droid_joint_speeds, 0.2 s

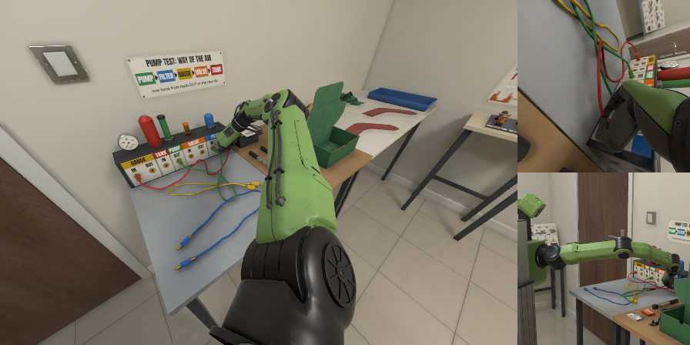R joints -46 109 48 55 40, 475 -667 36, 42 -38 -82, 48 86 -15, 0, tips 19 37 104, 19 53 107, 7 45 63, -10 42 56. Torso joints 505. Base. Head -69 40. Camera 78 -78 471, 28 -71 -64, -93 -36 0

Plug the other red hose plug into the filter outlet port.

[-0.12, 0.12, -0.02, -0.09, 0.08, 1.00, 0.000, 0.000, 0.000, -0.001, -0.002, -0.005, 0.000, 0.000, 0.000, 0.000, 0.000, 0.000, 0.000, 0.000, 0.000, 0.00, 0.00, 0.00]
